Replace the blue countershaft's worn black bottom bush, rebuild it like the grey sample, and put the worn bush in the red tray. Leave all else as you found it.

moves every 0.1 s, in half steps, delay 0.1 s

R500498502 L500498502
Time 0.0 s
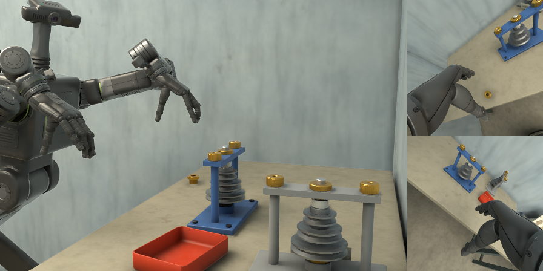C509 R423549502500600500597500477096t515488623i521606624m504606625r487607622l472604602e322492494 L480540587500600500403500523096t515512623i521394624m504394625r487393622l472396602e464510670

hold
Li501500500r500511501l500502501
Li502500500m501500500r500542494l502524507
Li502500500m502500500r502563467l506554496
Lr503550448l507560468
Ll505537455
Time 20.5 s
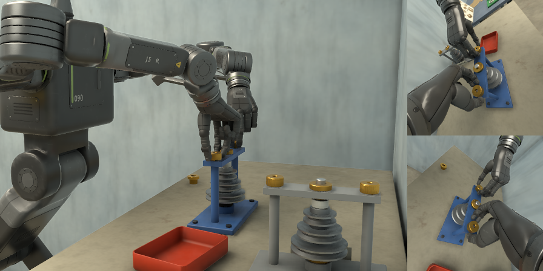C509 R506549496500600500563500578035t515522624i524571626m506571625r490540564l479539559e432487430 L520549533500600500512500599034t516478625i524429625m506428626r490460564l478461559e507496631

R498496502500572500500r500500502 L498498500500574500500r500500502
R496498501500574500500e500470508 L496498499500574500500
R498498502500576500500e509504504 L498498500500576500500
R500498502500578500500e520534502 L498498502500578498500
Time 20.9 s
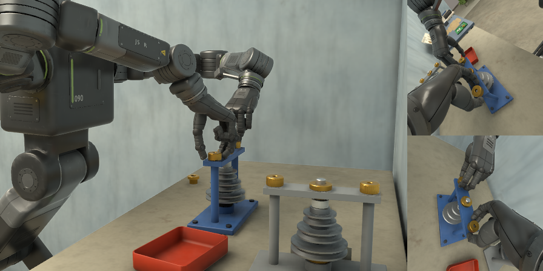C509 R506549496499600500590501544035t515522624i524571626m506571625r490540565l479539559e431480431 L520549533500600500554501584034t516478625i524429625m506428626r490460566l478461560e510500625

R502498500500584500500e535542510 L498500500500582498500
R500498500500598500500 L498498500500596498500
R500498500500612498500t500503500i500495500m500496500 L498498502500610500500t499495500i500504500m500504500e505498393
R500496502498618498500t500504500i500494500m500495500 L498498502500618500500i500505500m500506500
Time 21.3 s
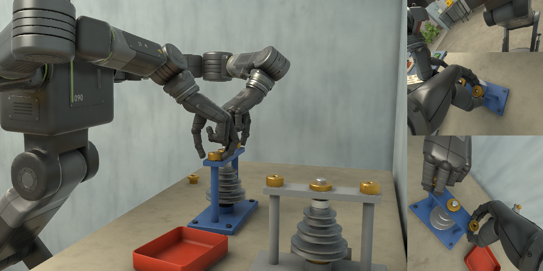C509 R506549496499600501599501484034t515522624i524571626m506571625r490540566l479539559e437486433 L520549532500600500592500538034t515478625i524429625m506428626r490460566l478461560e512502610

R500496502498606500500t500504500m500495500e577492570 L500498502500606498500t500495500i500505500e493478402
R498496502498562502500t500504500 L498498500500560498500t500492498i499502499m500502498r500500499l501500499
R496498501500506502500t500505499i499496499m500497499 L498496502500504498500t501481494i498507498m500506497r500500497l501499498e499480494
R496500501500444500500t502517495i499490497m500491496r500501498l500501498 L498498502500444498500t501480493i499508497m500507496l501500497e504492548
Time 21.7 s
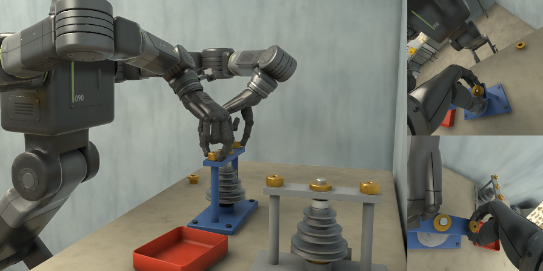C509 R507549496500600500575500433026t515526624i524566626m506567626r490540566l479539559e450485445 L521549532499600499599500483025t516473624i524434625m506434625r490460565l479461559e511499593

R496498501500402500500t503527490i498484495m499486494r500500497l501500497 L496496501500402498500t502476491i499510496m500509496r500500497l501500497
R496498501500382500500t502525491i498486495r500500497l501500497 L496496501500380500500t504470488i498513496m499513495r500500497l501500497
R498498502500382498500i498485495m500487495r500500497l501501498 L496494501500382502500t504467486i498514495m499514494r500500497
R498498502502398498500t501522493i498486496r500500497l501501498e445466471 L496494501500400502500i498514495r500500497l500500498
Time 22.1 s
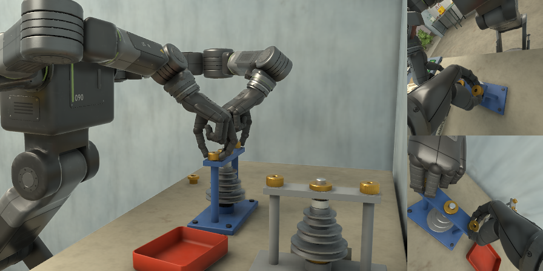C509 R506549496499600500600501492021t516529623i524565625m505565625r490540562l479539556e439487435 L521549533501600500589499546021t515471624i524435624m506435624r490460561l479461555e512499607

R498498502502416498500t500520493i498488496m500489496l500500498e468440495 L496494499498416502500t505469487m500513495r500499497l500500498
R498496502502426500500t500515496i498491498m500492498r500501497l500500498 L496494499498424500500t504474490i498510497m500510496l500500498
R498498502500428500500t500510497i499494498m500494498l500500498 L496494499498426500500t504478492i498508497m500508497r500499498l500499498e485476556
R498498500500428498500t500504499i500497499m500497499r500501497l500501498e499520494 L496494499498426500500t504482494i498507498m500507497r500499498
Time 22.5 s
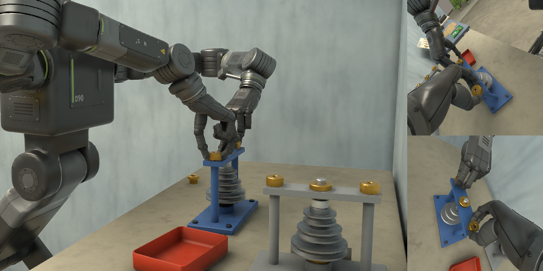C509 R506549496499600500587501549022t515528624i524564625m506565625r490541559l479540554e431480431 L520549533500600500549500587021t514471624i524435624m506434624r490459558l479461553e510499623

R498498500500428498500t500503499m500498499r500501498 L498496500498428500500t504484495i499506498m500506498l500499499
R498498500500426500500t500504499r500501500l500501500 L498496500500426500500t503485495r500499499l500499499
R498498502502426500500t500509498i499495499m500496499 L498496500500426500500t503488497i499505499m500505499r500499499l500499499
R498498502502424498500t500514497i499493499m500494498r500501500e535542516 L496496499500424500500t503483495i499508498m500507498l500499499
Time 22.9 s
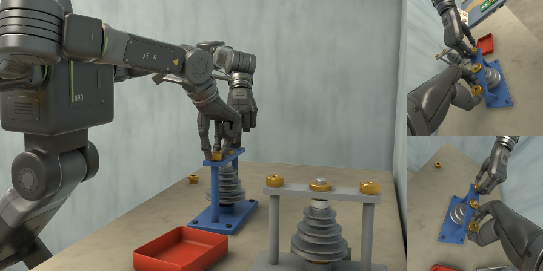C509 R507549496499600499554501584023t515526624i524564625m506565625r490542558l478541552e433487431 L520549533500600500501500600022t515471623i524434624m506434624r490458556l478459551e507492632

R498498502502422498500t501518496i498492498m500492498l500500499 L496496499500422500500r499499499e498476502
R498498502500420498500t500516496m500493498r499501498 L496496499500422500500t503481494i499509498m500508497
R498498502500416500500t500514496i499493498m500494498 L498496500500418500500t504479493i498510497m500509496
R498498502498408500500t500511497i499494498m500496498l500501499e567518556 L498496500500408500500t504476492i498511497m500511496e517516461
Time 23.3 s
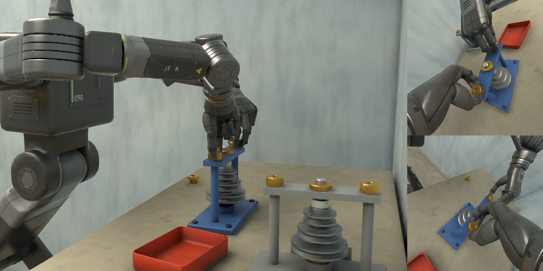C509 R506549496500600501496499600022t516527624i524564625m506565625r490543556l478541552e443496437 L520549533500600500444500583022t515471624i524435625m506434624r490457556l478458551e506486631

R500498502498398500500t499509498i499496499m500497499 L498496500500398500500t504476491
R500498502500390500500t499506499i500498499m500498499e576502582 L498496500500388500500t504474491i498513496m499513496
R498498502500384500500t499505499m500499500r500500501l501499501 L498496500500382500500t504476492m499512496
R498498502498396500500t498505499 L498496502500394500500t504478493i498511497m499511497e512494398
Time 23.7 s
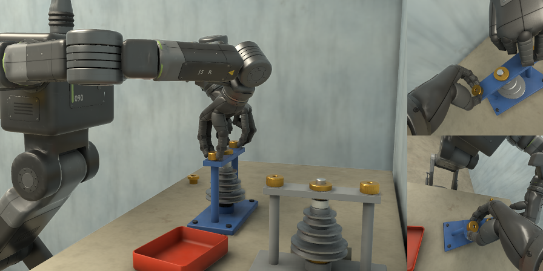C509 R506549496500600501431499572023t516526624i524564625m506565625r489543556l478542551e457497451 L520549532500600499403500525021t515471624i524435625m506435625r489457556l478458551e510488617

R497498503498436500500t498507498r500499502 L498496502502436498500t504481494i499509498m500508497
Rt498509498i499497499m500498499r500500501 L498496502502474498500t504485496i499506498m500506498
Rt498510498i499496499r500500499 L498498502502494500500t503489498i499505499m501504499
Rt498513497i499495499m500497499l500501499 Lt502494499i499502500m501501500
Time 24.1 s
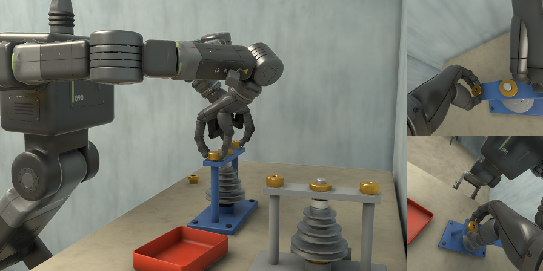C509 R506549496499600501413499550023t516526624i524564625m506564625r490542558l478541552e461497457 L520549532501600499400501496022t515472624i524435625m506434625r489457556l478458551e511488608

Rt499512497 Lt502496499i499502500m500501500r500500501l500500501
R500498502498502500500t499505499i500498500m500499500r500500501l501500500 L498498502500504500500t501498500i500501500m500501500r500500501l500500501
R500496502498510500500t500499500i500501500m500501500l500499501 L498496502500512500500t500500499i500500499m499501500r500500499l500500499
R498498502498546500500t500498500i500501500m500502500e478498469 L498498502500546500500t500501500m500500499r500500499l500500499
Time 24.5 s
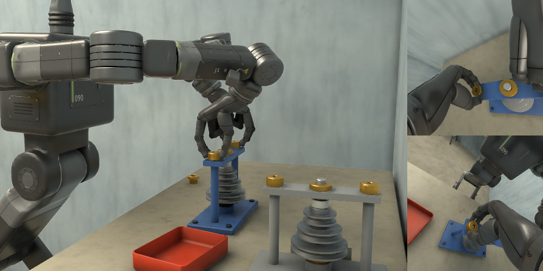C509 R507549496499600501414499552024t516525624i524564626m506565625r490542557l478541552e461497457 L520549532500600499400500499025t515473624i524434625m506433626r490457556l477458551e511488609

R498498502498586498500t500498500i500502500m500502500 L498498502500586500500i500499499m500499499
R498498500498610500500t500498500i500503500m500503500e434496418 L498498502500610500500t500502500i500498500m500498500e481508602
R498496500498618500500t500497500i500504500m500503500 L498498502500616500500t500503499i500496500m500496500
R498496500500608500500 L498496502500606500500e480494571
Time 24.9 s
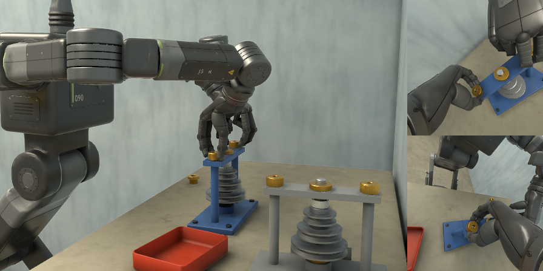C509 R507549496499600500464500593031t516522624i524568626m506568625r490542558l478541552e450496443 L520549533500600500421500561030t516476624i524431625m506431625r490458555l477458550e508489626

R498498498500596500500t500499500i500503500m500503500r500500502l501500502 L498498502498594500500t500503500r500501502l501500501
R498498498500586500500t500501500 L500496500498586500500r500502506l501502505
R498500500500582498500t499501500r500497504l501498503e445474461 L500500500498582500500t500501501r500501505l502503505
R498498502500578498500r500498504l501498503e455452474 L500496500498578500500r500501507l501502505
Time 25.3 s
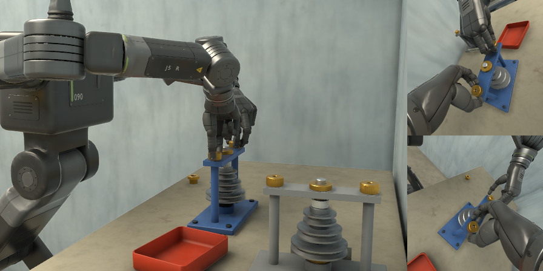C509 R507549496499600500519500598034t516521624i524570626m506571625r490542560l478541554e440495435 L520549533500600500464500593034t515478624i524429625m506429625r490459559l478460554e506489632

R498498500500578500500r500500503l500500502 L500496502498578500500t500499500l500500503e508548492
R498496500500576500500r500501503l500500502 L500496502498578500500i500500501r500500504l500500503
R498498502500572500500r500500502l500500502e481436504 L498500502500574500500r500500502
R498496502500568500500r500500502 L496498499500570500500l501500502
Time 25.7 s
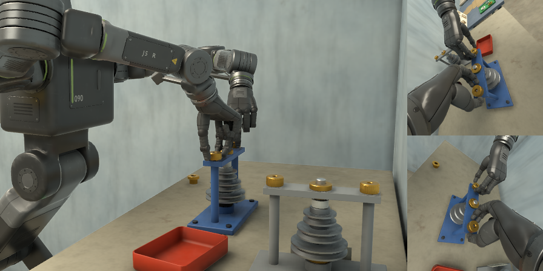C509 R507549496499600500566500575034t515522624i524571626m506571625r490541564l478539557e433485431 L520549533500600499516501599034t516478624i524429625m506429625r490460565l478461558e507496632

R498498502500568500500r500500501l501500502e500444518 L496498499500568498500
R496500501500570500500r500500501e503484507 L498500502500570500500
R497498503500572500500r500499501e511522498 L500498502500572500500
R500496500500574498500e521546498 L498498500500574500500
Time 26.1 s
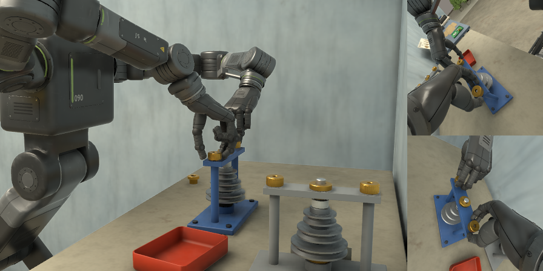C509 R506549496499600500595501532034t515522624i524571626m506571625r490541566l479539560e432477433 L520549533499600500564501577034t516477624i524429626m506429625r490460566l479461560e511501620

R502496498500588500500e539556509 L498498500498586498500
R500496500500606500500t500502500i499498500m500499500 L498498500498604498500i500503499
R500498502500618500500t500505500i499495500m500495500 L498500502500616498500t499496500i500506499m501504500
R500498502498620500500t500505500e583494578 L498500502502620498500i500505500e495486386
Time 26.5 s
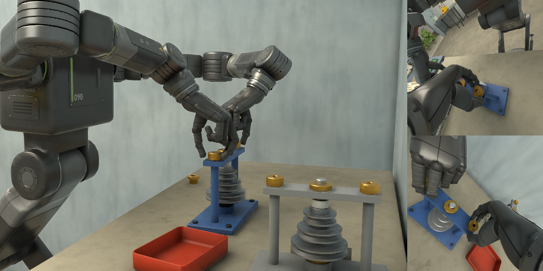C509 R506549496499600501597501475032t515523624i524570626m506570625r490540566l479539560e438483435 L520549532500600499596500529033t516477624i524431625m506429625r490460566l479461560e512502608

R500498502498586500500t500502500i500499500m500499500 L498498502502586498500t500496500m500504500e493476423
R497496503498536500500t501513497i499493498m500495498r500500498l500500499 L498496502500536498500t500494499i499501500
R496496501498472502500t503526491i499487496m500489495r500500497l500500497 L498496502500470498500t502477493i498509497m499508497r500500498l500500498e503490523
R496498501500418502500t504530488i498485495m500486494r500500497 L498498502500418500500t504463484i498517493m499515493r500500497
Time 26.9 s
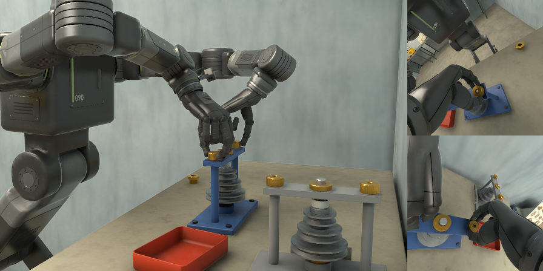C509 R507549496500600500579501439022t515529624i524566625m506566625r490540565l479539558e449483444 L520549532500600499599500490024t515474624i523435625m506435624r490460565l479461559e511499595

R498498500500390500500t503526490m500487495r500500497l501500497e423512430 L498498502500390500500t505462483i498518493m499515493r500500497l501500497
R498496502500384498500i498485495r500500497e422504437 L496496501500382500500t505464485i498518494m500516494r500500497
R498496502500394498500t501524492i498486496r500500497l501501498e439484462 L496496501500392502500t506466486i497517494m500515494r500500497l501499498
R498498502502408500500t500521493i499488497m500490497r500500497l500501498e457470480 L496496499498406502500t505470489i497514496m500512496r500500497l500500498
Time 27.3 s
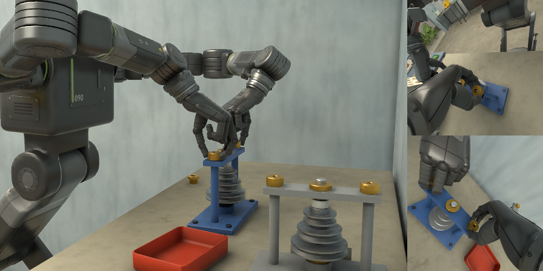C509 R506549496499600500600501509021t516529624i524565625m506566624r490540561l479539555e435483433 L520549533500600500580499560021t513472624i524437625m506436624r490460562l479461556e512500614

R498498502502420500500t500516495i499491498m500492498l500500498e474476490 L498496500498420502500t505478493i498509497m500508497r500500497l500500498
R498498502500426498500t499510497i499494498m500495498r500501497l500500498 L498496500498424500500t505485496i499505498m501504498l500500498
R500498502500428498500t500507499i499496499m500497499l500501498 L498496502500428500500t504490498i499504499m501502499r500499497l500499498
R500498502500428500500t500505499i499497499 L496496501500428500500t504493499i499503500m500501500l500499498
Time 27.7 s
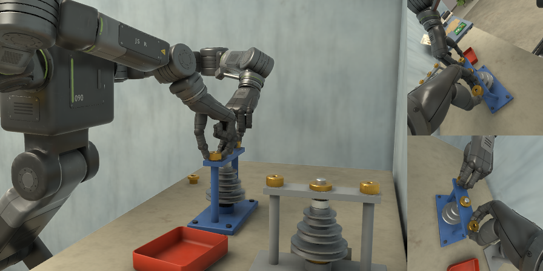C509 R506549496499600500581501558023t515527624i524565625m506566625r490541558l479540552e431481431 L520549533500600500538500592023t514473624i524435625m506434624r490460559l479460553e509497627

R498498502500428500500t500509498i499496499r500501499l500501499 L496498499500430500500t503494499i499503500
R498498502502426498500t500510497m500496499l500501499 L498498502498428500500t504492498i499504499m500503499r500499499l500499499
R498498502502424498500t500512497i499495499r500501499e528542510 L498498502498426500500t503493498i499503499r500498499e488454518
R498498502502422498500t500514496i499493498m500495498r499501499 L498498502500424500500
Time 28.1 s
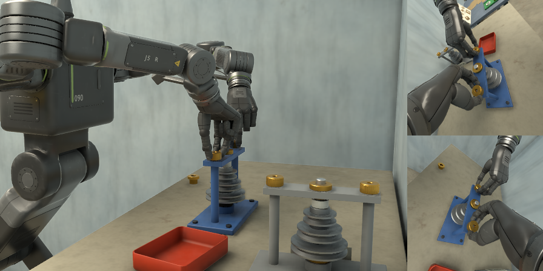C509 R507549496499600500550500587023t515527624i524565625m506566625r490541557l478542551e433489430 L520549533500600500496500600023t515473624i524435625m506434625r490459557l478459552e507492632

R497498503500422500500t500516496i499492498m500493498r499501499 L496498501502422502500t503491498i499505499m500504499e501482494
R497498503500418500500r500501499 L498498502500418502500t503485496i499508497m500507497
R497498503498414500500m500494498e561516548 L498498502500414500500t504479493i498511496m500510496
R497498503498404500500t500514496i499494498m500495498r500501500 L498498502500404498500t504480494
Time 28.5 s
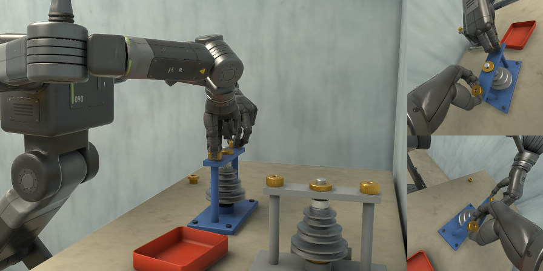C509 R507549496499600501490499599022t515527624i524564625m506565625r490542556l478542551e444496438 L520549533499600500440500580022t515472624i524435625m506434624r490457556l478459551e507487631

R498498502498394500500t500511497i499496499m500497499 L498498500500392500500t504477493i498513497m500512496
R497498503500386500500t499509498i499497499m500498499e573506584 L498498500500384500500t503477492i498513496
R497498503500382500500t499508498 L498498502502382500500t503479493i498511496m500511496
R497498503500414500500t499504500i500499500m500499500 L498498502502414498500t501490497i499505498m500505498
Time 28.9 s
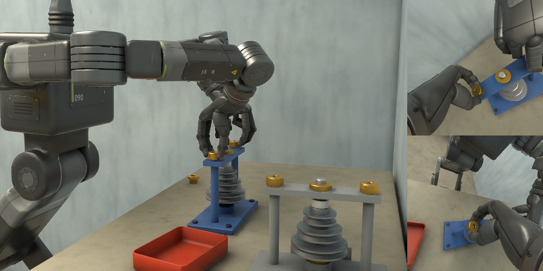C509 R507549496500600501432499573023t516527624i523565625m506565625r490543556l478542551e455498448 L520549532500600499404500526021t515471624i524436625m506435625r490457556l478459551e509486619

R497498503498464500500t500501500i501500500m500501500 L498496502502462498500t501500500i500499500m500499500
R498498502496528499500t499500500i500501500e487494483 L498496502502528500500t501501500i500498500m500499500
R498498502496580499500t499499499i500502500m500502500 L498498502502580500500t501501500i500498500m500498500
R498498500498610502500t499499499i500502500m500503500e441496423 L497498503500610500500t500502500i500498500m500498500e486508601
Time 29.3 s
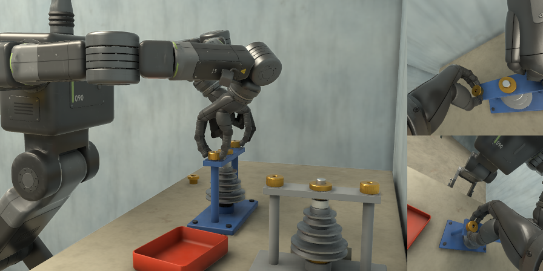C509 R507549496500600501423500564026t515525625i524566625m506566625r490543556l478542551e459498455 L520549532500600499401500515026t516474624i524433625m506433625r490457556l478459551e511486611

R496498499500616502500t501497500i500504500m500504500 L497498503500616500500t499503500i500497500m500497500
R497496497500608500500t501498500 L498496502500608500500
R498498498500596498500t501498500m500502500e433488440 L500498500498596500500t500501500e481496549
R498498500500586498500t501500500r500499502l500499501 L500498500498584500500t500501500m500501500r500500501l500500501
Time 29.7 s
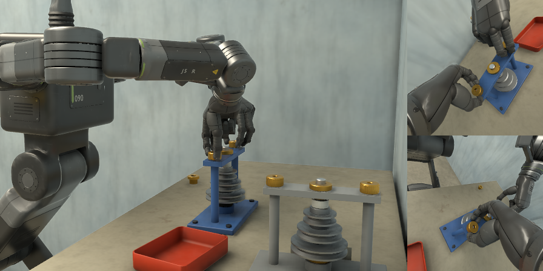C509 R507549496499600500496500600033t515522624i524570625m506570625r490543556l478542551e443496437 L520549533500600501444499583032t516476624i524430625m506430625r490457556l478459551e507487631

R498498500500582500500t500501500i500501500m500501500r500498503l501498503 L502498500498580500500i500499500m499500500r500501502
R498496500500580500500r500497505l501498505e455456474 L500498502498580500500m500499500r500502506l501502505
R500498500500578500500r500499506l500500504 L500498500498580500500r500501504l500501504e510554494
R498498502500576500500l500500502e471436493 L500498502498576500500i500499500l500501502
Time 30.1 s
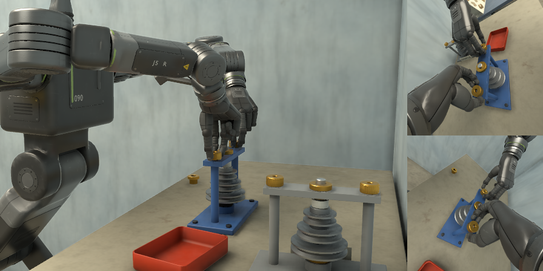C509 R507549496499600500543500590033t515522624i524571625m506571625r490540560l479540555e436491432 L520548532500600500489500599033t515477624i524429625m506429625r490459560l478460555e506489633

R498500502500572500500r500500504l500500502 L498500502500572500500r500500502l500500502
R498492502500568498500r500500502 L498494500498570498500
R496500501500566500500r500500502l500500502e497452514 L496500501500568498500r500500502
R496498501500570500500e504484509 L498498500500572500500r500500502l500500502
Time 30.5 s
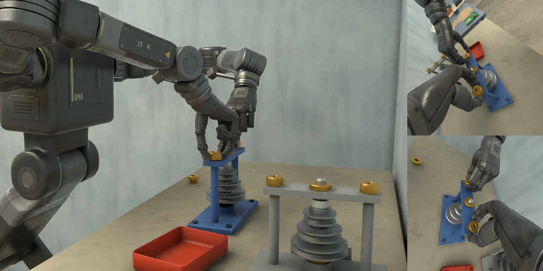C509 R506549496500600500580500559033t515522624i524571625m506571625r490540565l478540557e431479432 L520549533500600499537501593033t515477624i524429625m506429625r490459563l478460557e508497628

R498498502500574502500e512520501 L498498500500574500500
R502496500500578500500l501500501e524546501 L498498500500576500500r500500502
R502498500500590498500e541554511 L498498500500588498500l501500501
R500498500498608498500t500501500i500499500l501499501 L498500500500606498500r500501501l501501501
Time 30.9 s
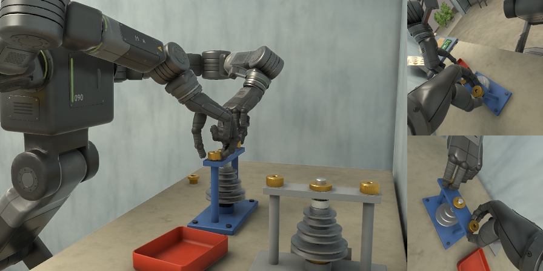C509 R506549496499600500600501504033t515522624i524571625m506571625r490540566l479540559e435483433 L520549533500600500583500556033t515477624i524429625m506429625r490459565l478460559e512501613

R500496502498618500500t500505500i500495500m500496500 L498498502500618498500t500496500i500504500m500504500
R500496502498620500500 L498498502500618498500e497488387
R497498503500590500500t500504500i500496500m500496500 L498496502500588498500i500504500m500504500
R498498502498546500500t500507498i499497499m500498499 L498496502500544498500t499498500i499500500m500499500
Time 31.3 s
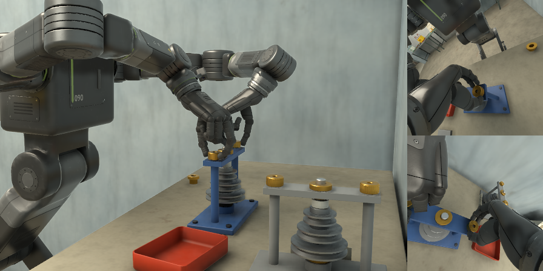C509 R507549496500600501579500439026t515526624i524567625m506567625r490540566l479539560e447484442 L520549532500600499600500490028t516475624i524432625m506432625r490460566l479461560e512501597

Rt502524492i498489497m500490496r500500497l500500498 L498498502t500485496i499505498m500505498r500500498l500499498
R496498501t505537484i497482493m499483492l500500497 Lt502469489i498513496m499513495r500500497l500500497
Rr500500497l501500497 L496498499502500500500t505455477i498521492m499520490l501500497
Rt504534486i498482494m499483493r500500497l501501497 Lr500500497l501499497
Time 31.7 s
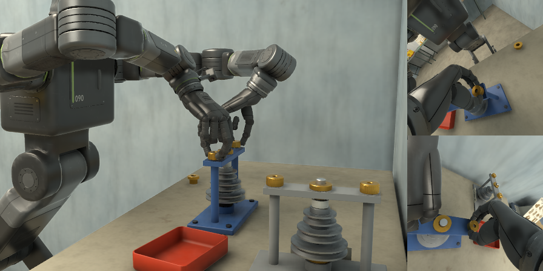C509 R507549496500600500572500431021t515530624i523565625m505566624r490540563l479539557e451484446 L521549533500600499598500480022t516472624i523435624m506435624r490460564l479461558e511500592

Rt503531487i498484495m500484494r500500497 Lt504457478i498520493m499520491r500500497l501499497
R497496497500494500500t502525491i498487497m501488496r500500497l500500498 L494496501500496498500t503462482i497518494m499517493r500500497e499492504
R496496499500480500500t501520493i498490497m501491497r500500497l500500498 L494496499500482498500t502467486i497514496m500514495r500500497l500500498e501494513
R496498499502460500500t500515496i499493498m501493498l500500498 L494498499500458498500t501474490i498509497m501510496l500500498
